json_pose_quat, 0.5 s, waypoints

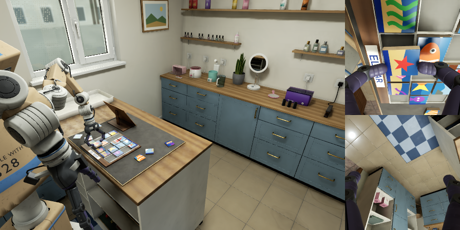R 438 -134 1250, 27 11 -96, -39 92 0, 126, tips 0 -74 146, 0 74 147. L 17 519 892, 19 -9 -98, 46 89 1, 42, tips 0 29 131, 0 -29 131. Base. Camera 703 -439 1675, -18 86 -47, 98 20 0
{"right": {"position": [0.438, -0.134, 1.250], "rotation": [0.144, -0.198, 0.969, 0.029], "gripper": 0.126, "thumb": [0.000, -0.074, 0.146], "index": [0.000, 0.074, 0.147]}, "left": {"position": [0.017, 0.519, 0.892], "rotation": [0.103, 0.236, 0.966, -0.022], "gripper": 0.042, "thumb": [0.000, 0.029, 0.131], "index": [0.000, -0.029, 0.131]}, "base": [0.000, 0.000, 0.000]}

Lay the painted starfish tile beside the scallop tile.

{"right": {"position": [0.439, -0.133, 1.249], "rotation": [0.143, -0.198, 0.969, 0.029]}, "left": {"position": [0.004, 0.516, 0.886], "rotation": [0.098, 0.261, 0.960, -0.027], "gripper": 0.028, "thumb": [0.000, 0.013, 0.124], "index": [0.000, -0.004, 0.119]}}
